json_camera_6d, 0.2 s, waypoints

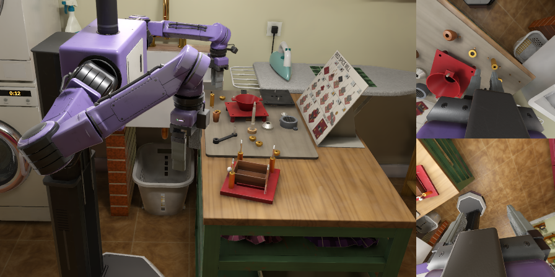R -48 35 1065, -4 88 48, -31 44 -84, 94. L 36 -230 1943, -4 88 47, -48 -43 77, 24. Base. Camera 851, 4 -88 -48
{"right": {"position": [-0.048, 0.035, 1.065], "rotation": [0.950, 0.184, -0.253, -0.310, 0.444, -0.841], "gripper": 0.094}, "left": {"position": [0.036, -0.230, 1.943], "rotation": [-0.878, 0.194, -0.438, -0.477, -0.428, 0.768], "gripper": 0.024}, "base": [0.000, 0.000, 0.000]}

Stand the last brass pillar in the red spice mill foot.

{"right": {"position": [-0.047, 0.035, 1.064], "rotation": [0.949, 0.185, -0.254, -0.311, 0.437, -0.844], "gripper": 0.094}, "left": {"position": [0.021, -0.220, 1.973], "rotation": [-0.887, 0.183, -0.423, -0.459, -0.440, 0.772], "gripper": 0.024}, "base": [0.000, 0.000, 0.000]}
